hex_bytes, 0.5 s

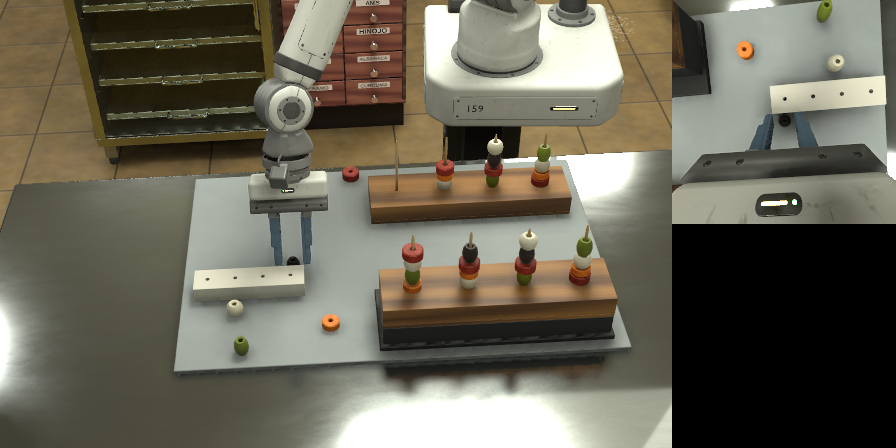R -102 989 1076, 1 93 -38, -100 -1 -3, 30. Camera 1930, -3 65 76, 100 4 0

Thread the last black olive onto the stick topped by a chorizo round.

7B37FA81F8278017F0B9F
